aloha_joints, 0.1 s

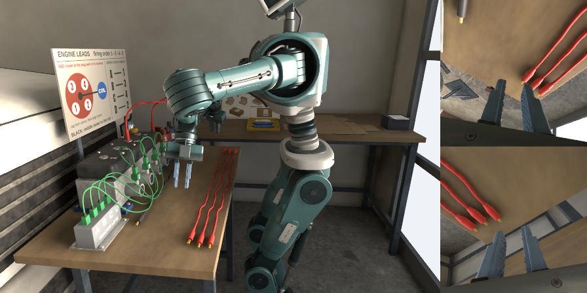R joints 78 67 -107 124 54 -93 -8, 343 -365 132, 4 -46 -89, 95 -27 18, 22. L joints 83 49 -112 123 63 -95 6, 349 270 133, 5 44 -90, -96 -24 -17, 22. Torso joints 448. Base. Camera 117 1041 512, 13 -94 -31, -99 -13 -2
[1.451, 0.847, -1.962, 2.144, 1.097, -1.656, 0.104, 0.20, 1.356, 1.168, -1.870, 2.164, 0.947, -1.618, -0.141, 0.20, 0.448, 0.000, 0.000, 0.000]

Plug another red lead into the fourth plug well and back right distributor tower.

[1.418, 0.853, -2.048, 2.154, 1.030, -1.714, 0.051, 0.20, 1.312, 1.128, -1.935, 2.165, 0.869, -1.690, -0.164, 0.20, 0.448, 0.000, 0.000, 0.000]
